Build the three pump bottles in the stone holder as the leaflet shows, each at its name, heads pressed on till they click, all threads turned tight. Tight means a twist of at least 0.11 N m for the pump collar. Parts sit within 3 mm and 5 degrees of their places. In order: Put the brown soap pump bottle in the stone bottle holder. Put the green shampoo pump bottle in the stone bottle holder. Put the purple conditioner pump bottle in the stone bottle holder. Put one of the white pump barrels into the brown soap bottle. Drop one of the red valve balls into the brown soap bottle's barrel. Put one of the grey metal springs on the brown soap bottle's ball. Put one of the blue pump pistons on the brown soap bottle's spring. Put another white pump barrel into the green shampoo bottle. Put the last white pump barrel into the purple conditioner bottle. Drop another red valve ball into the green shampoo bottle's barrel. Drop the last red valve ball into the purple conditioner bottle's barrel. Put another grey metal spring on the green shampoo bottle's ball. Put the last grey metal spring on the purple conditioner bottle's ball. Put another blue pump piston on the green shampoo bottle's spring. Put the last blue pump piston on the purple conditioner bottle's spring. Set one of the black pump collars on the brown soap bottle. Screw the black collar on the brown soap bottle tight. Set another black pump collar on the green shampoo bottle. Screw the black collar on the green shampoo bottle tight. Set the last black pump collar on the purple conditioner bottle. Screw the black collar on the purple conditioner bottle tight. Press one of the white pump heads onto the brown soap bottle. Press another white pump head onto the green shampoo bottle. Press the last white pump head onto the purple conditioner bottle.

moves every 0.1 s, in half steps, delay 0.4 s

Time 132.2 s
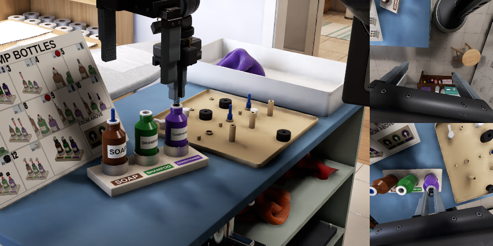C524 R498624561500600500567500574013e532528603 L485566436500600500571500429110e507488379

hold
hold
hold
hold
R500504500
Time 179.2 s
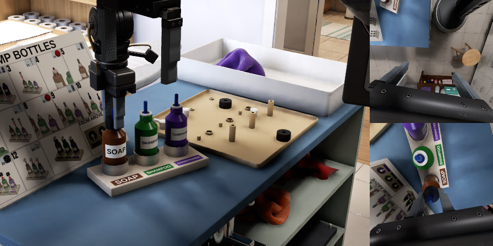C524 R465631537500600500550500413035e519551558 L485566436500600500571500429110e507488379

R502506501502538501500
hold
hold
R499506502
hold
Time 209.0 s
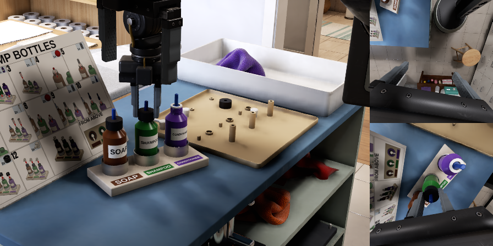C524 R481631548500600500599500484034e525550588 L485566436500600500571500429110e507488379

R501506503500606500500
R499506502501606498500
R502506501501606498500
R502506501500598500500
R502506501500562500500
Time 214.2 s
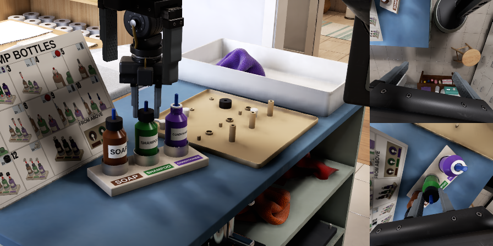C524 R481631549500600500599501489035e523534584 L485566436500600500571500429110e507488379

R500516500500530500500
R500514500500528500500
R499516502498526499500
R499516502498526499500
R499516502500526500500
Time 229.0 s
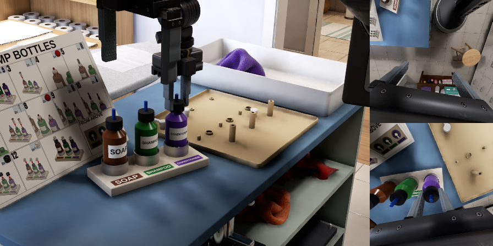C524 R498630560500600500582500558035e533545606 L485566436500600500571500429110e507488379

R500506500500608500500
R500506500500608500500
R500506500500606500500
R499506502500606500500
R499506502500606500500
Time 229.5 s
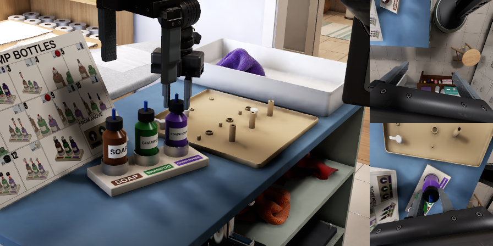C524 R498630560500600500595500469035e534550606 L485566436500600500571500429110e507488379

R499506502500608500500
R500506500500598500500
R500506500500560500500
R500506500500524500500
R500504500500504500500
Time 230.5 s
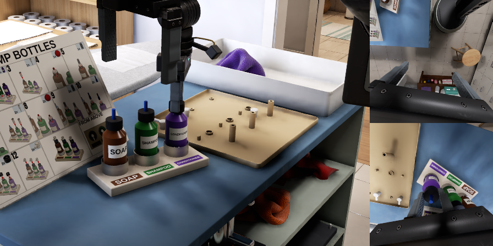C524 R498630560500600500486500401035e534550606 L485566436500600500571500429110e507488379

hold
R500500500500500500511
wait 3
R500500500500478500500e496482498
R500502500500432500500e488440492
R500502500500392500500e487424491
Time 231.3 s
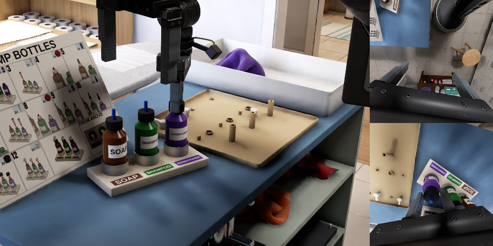C524 R498630560500600500486500401046e534550606 L485566436500600500571500429110e507488379

R502498501500378500500
R502498501500376500500
R499494502500374500500e497470496
R502500501500374500500
R500498500500376500500
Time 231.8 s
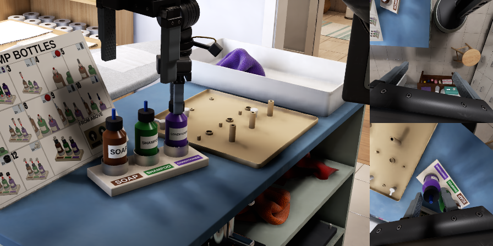C524 R498631561500600500526500404046e532541605 L485566436500600500571500429110e507488379

R501500498500376500500
R500498500500374500500e497472492
R502500501500376500500
R499500502500376500500
R500500500500376500500e496474487
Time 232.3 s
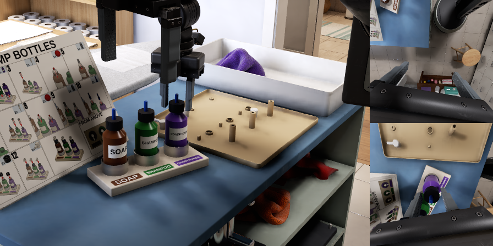C524 R498630561500600500598500479046e532534603 L485566436500600500571500429110e507488379

R500500500500374500500
R500500500500374500500
R500500500500374500500e497472485
R500498500500374500500e497486492
R502498501500376500500
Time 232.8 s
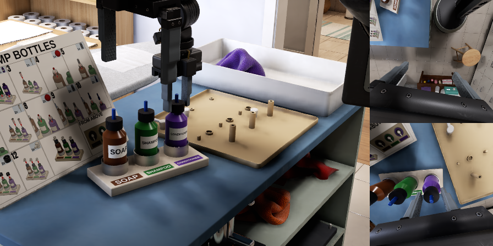C524 R498630561500600500564500577046e531528601 L485566436500600500571500429110e507489379

R502500501498376499500e501502503
R500500500500376500500
R500500500500374500500e499498497
R501500498500374500500e500502500
R502500501500374500500e501504503
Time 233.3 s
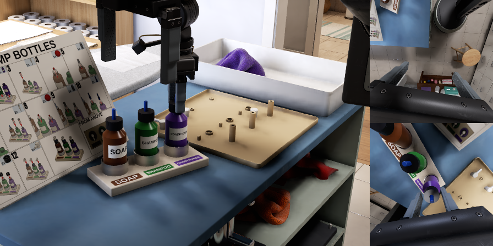C524 R498630560500600500460500592046e530523598 L485566436500600500571500429110e507488379

R500500500500374500500e501504503
R500500500500376500500
R500502500500376500500
R500498500500398500500
R500498500500444500500
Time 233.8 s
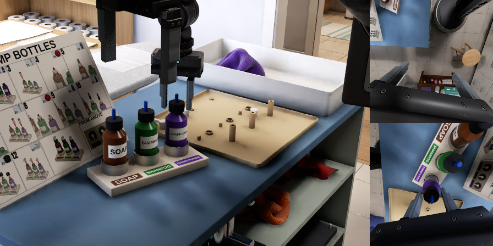C524 R498630561500600500400500495046e530523598 L485566436500600500571500429110e507488379

hold
R500500500500498500500
hold
R500500500500500500460
R500500500500502500460
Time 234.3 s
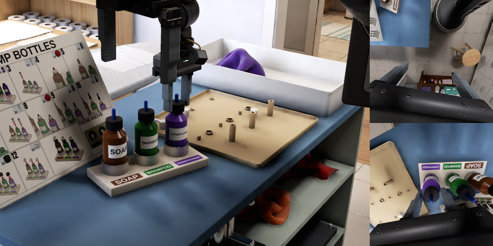C524 R498630561500600500433500426046e529520596 L485566436500600500571500429110e507489379

R500500500500500500460
R500500500500500500490
R500502500500500500490
R500504500500500500490
R500506500
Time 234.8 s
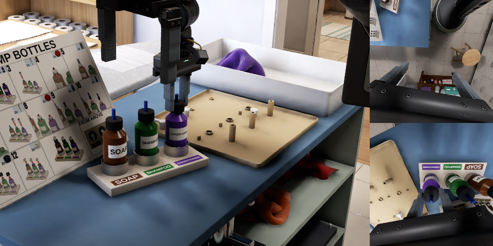C524 R498630561500600500434500425035e529520596 L485566436500600500571500429110e507489379

hold
R500506500500506500500
R500506500498538499500
R500506500498576499500
R500506500500600500500
R500506500499606502500
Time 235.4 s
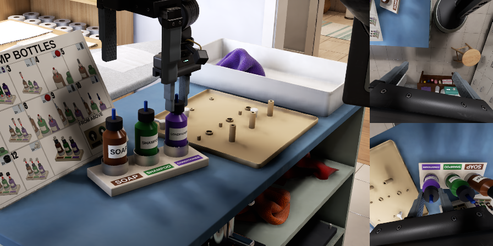C524 R498630561500600501434500425035e529520595 L485566436500600500571500429110e507489379

R500504500499606502500
R500504500499606502500
R500504500500608500500
R500506500499608502500
R500506500499608502500
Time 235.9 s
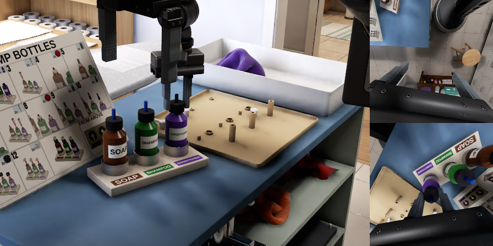C524 R498630561500600501403500477035e530524598 L485566436500600500571500429110e507489379

R500506500499608502500
R497504501500606500500
R497506501500606500500
R499506502500608500500
R499504502501608503500
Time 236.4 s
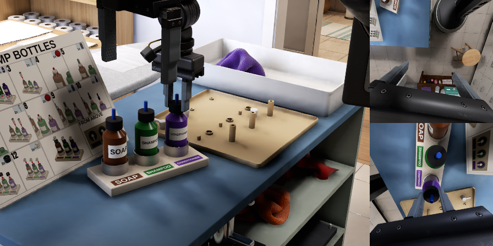C524 R498630560500600500423500564035e531531602 L485566436500600500571500429110e508489379

R499504502501608503500
R499504502502606501500
R499504502500606500500
R499506502500606500500
R499506502500608500500
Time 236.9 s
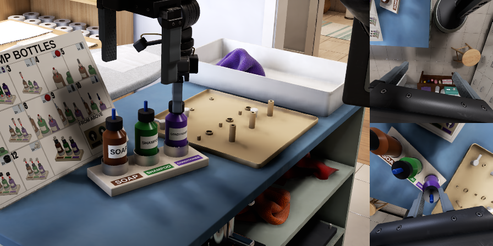C524 R498631560500600500505500600035e532537604 L485566436500600500571500429110e508489379

R499504502500608500500
R499504502500606500500
R499506502500606500500
R499506502500606500500
R500504500500608500500
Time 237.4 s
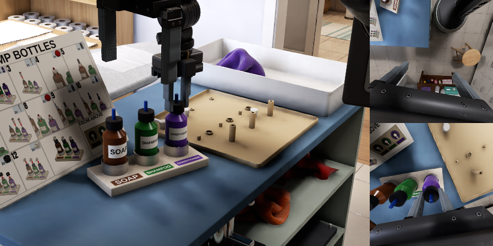C524 R498631560500600500583500556035e533543606 L485566436500600500571500429110e507489379

R499504502500608500500
R499504502500606500500
R500506500500606500500
R502506501500608500500
R502504501500608500500
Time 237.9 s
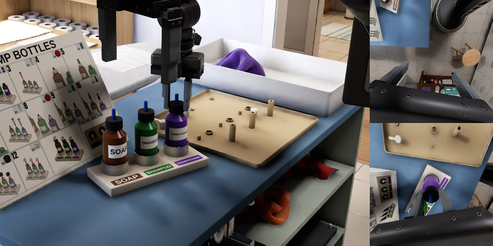C524 R498631560500600500595500468035e534548606 L485566436500600500571500429110e507489379

R500504500500606500500
R500506500500596500500
R500506500500560500500
R502504501500526500500
hold
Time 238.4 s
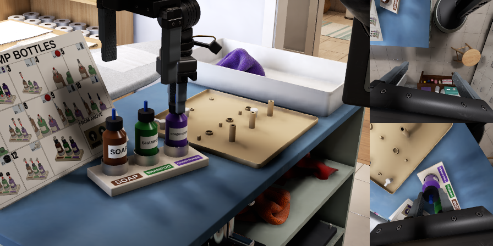C524 R498631560500600500530500405035e534551606 L485566436500600500571500429110e507489379

hold
R500500500
hold
hold
hold
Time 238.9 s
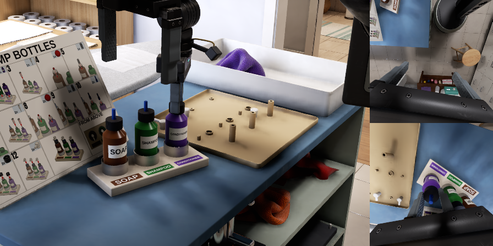C524 R498631560500600500485500401035e534550606 L485566436500600500571500429110e507489379

hold
R500500500500500500511
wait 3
R500500500500480500500e501484503
R500502500500440500500e493448496
R500500500500406500500e486412488
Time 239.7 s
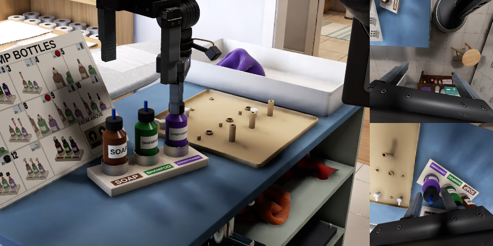C524 R498631560500600500485500401046e534550606 L485566436500600500571500429110e507489379

R502498501500394500500e489420486
R502496501500392500500e494442490
R502498501500394500500
R499498502498392499500
R500500500498390499500
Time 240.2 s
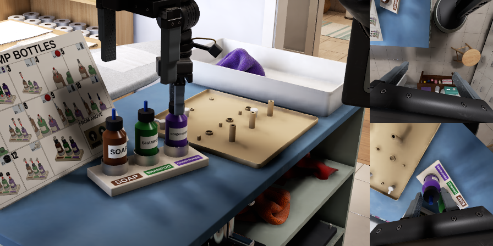C524 R498631561500600501530501405046e532541605 L485566436500600500571500429110e508489379

R500500500500390500500
R501498498500392500500
R500498500500392500500
R500500500500392500500
R502500501500412500500
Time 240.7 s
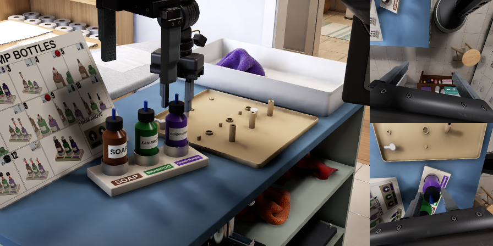C524 R498631561500600500598500478046e531531602 L485566437500600500571500429110e507488379

R500500500499450502500
hold
hold
hold
R500498500500502500460
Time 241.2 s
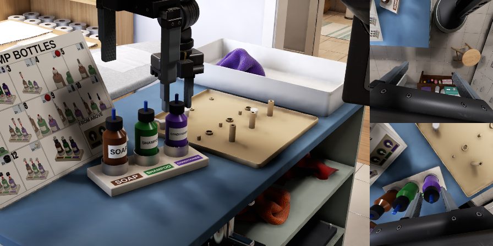C524 R498631560500600500585500552046e530528600 L485566436500600500571500429110e507488379

R500498500500500500460
R500500500500500500460
R502500501500500500460
R500502500500500500490
R500506500500500500490
R500510500500500500490
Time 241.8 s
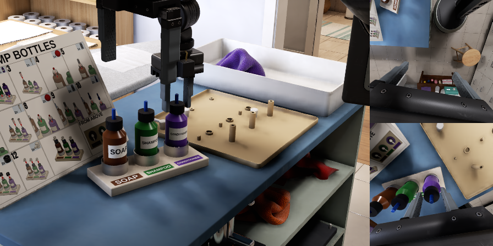C524 R498631560500600500584500554042e531528601 L485566436500600500571500429110e507488379

R500514500
hold
hold
R499516502501520498500
R499516502500560500500
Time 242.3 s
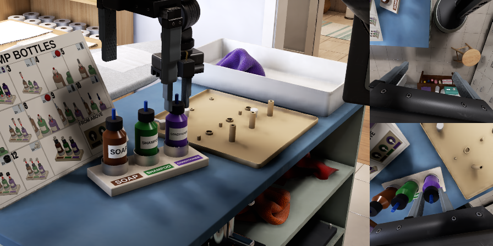C524 R498631561499600500584501554034e531528601 L485566436500600500571500429110e507488379

R499514502500592500500
R499514502498606499500
R500514500498608499500
R500514500500610500500
R500514500500596500500
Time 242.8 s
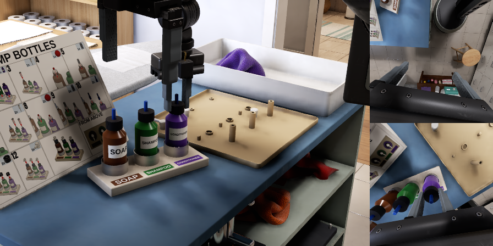C524 R498631560500600500592500539034e531529601 L485566436500600500571500429110e507488379

R500514500498566499500
R500514500498540499500
R500514500498528499500
R500514500498526499500
R500516500498526499500
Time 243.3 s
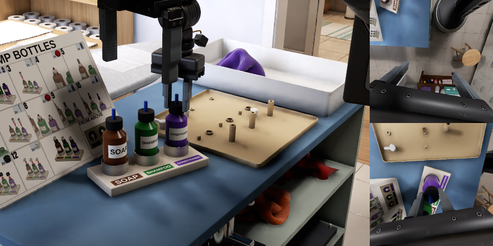C524 R498631560500600501588501452034e532536603 L485566436500600500571500429110e507488379

R500516500498526499500
R500514500498526499500
R500514500498526499500
R500516500498526499500
R500516500500526500500
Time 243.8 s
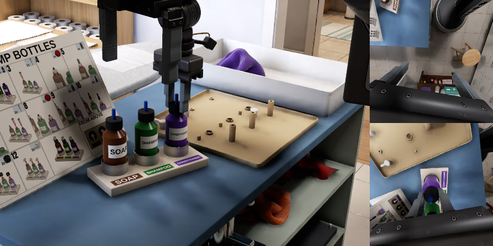C524 R498631560500600500569500428034e532538604 L485566436500600500571500429110e507488379

R499516502500526500500
R499516502498528499500
R499514502498526499500
R499516502500524500500
R497502501500498500500
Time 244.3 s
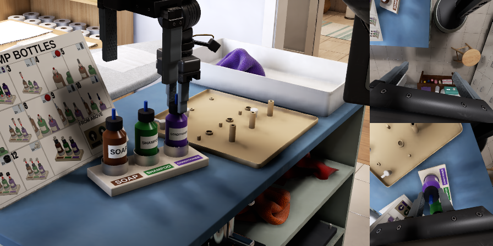C524 R498631560500600500554500416034e532540605 L485566436500600500571500429110e507488379

hold
hold
hold
hold
R499500502
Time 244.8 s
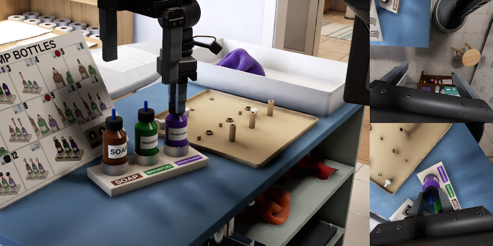C524 R498631560500600500540500408034e532541605 L485566436500600500571500429110e507488379

R499498502500498500500e498486499
R499498502500486500500e497472494
R500498500501474503500
R500498500501468503500
R500500500502470501500
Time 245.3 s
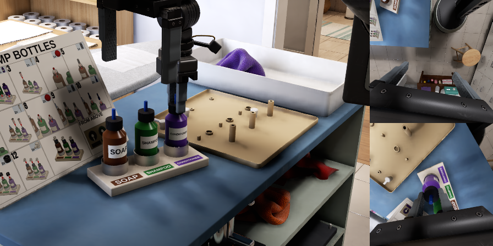C524 R498631561500600500543500410034e532540605 L485566436500600500571500429110e507488379

R499498502500480500500
hold
hold
R500500500
hold
